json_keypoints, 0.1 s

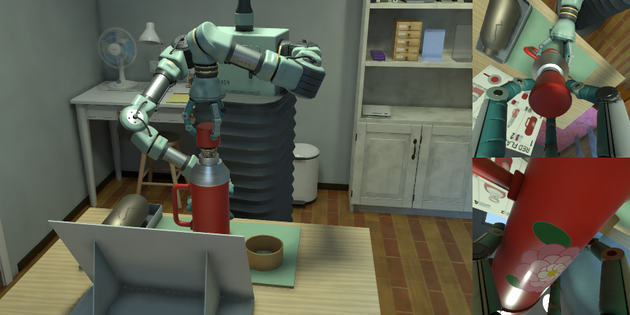R 515 93 125, 83 56 0, -56 83 -1, 107, tips 0 -82 144, 37 34 146, -40 34 148. L 530 77 350, 0 0 -100, -97 24 0, 56, tips 0 34 145, 32 -19 146, -31 -19 146. Base. Camera 1710 600 778, -87 -33 -36, -35 94 -1
{"right": {"points": [415.5, 25.4, 124.9, 550.4, 40.6, 125.1, 479.0, 145.4, 124.3], "thumb": [0.0, -81.8, 143.8], "index": [36.7, 34.2, 146.4], "middle": [-39.7, 33.9, 148.1]}, "left": {"points": [530.6, 77.0, 469.7, 493.6, 85.9, 349.8, 567.0, 68.0, 349.7], "thumb": [0.0, 34.0, 145.3], "index": [31.6, -18.9, 146.1], "middle": [-31.3, -18.8, 146.0]}, "base": [0.0, 0.0, 0.000]}

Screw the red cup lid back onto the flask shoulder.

{"right": {"points": [415.5, 25.1, 125.2, 546.2, 46.4, 125.4, 483.3, 138.8, 125.1], "thumb": [0.0, -25.8, 145.8], "index": [17.5, -4.7, 135.4], "middle": [-23.9, -2.2, 141.1]}, "left": {"points": [531.9, 78.3, 465.4, 502.1, 85.5, 345.5, 561.1, 71.1, 345.4], "thumb": [0.0, 3.6, 131.2], "index": [-10.1, 3.5, 121.1], "middle": [9.3, 3.6, 120.2]}, "base": [0.0, 0.1, 0.000]}
